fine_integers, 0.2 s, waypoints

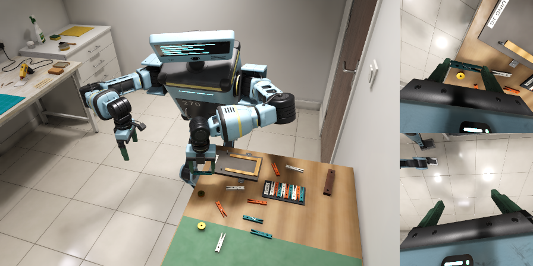R 498 -191 103, -1 0 -100, 98 19 -1, 110. L 516 137 72, 0 0 -100, -24 97 0, 72. Base. Camera 1289 438 913, -73 -28 -62, -32 95 -6
49848,-19124,10317,-19950,-24195,68,11000,51617,13697,7247,3783,-31144,58,7226,0,0,0

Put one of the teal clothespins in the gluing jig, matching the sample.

49860,-19191,10296,-19945,-24190,59,11000,51631,13630,7253,3785,-31140,41,6654,687,-1613,537
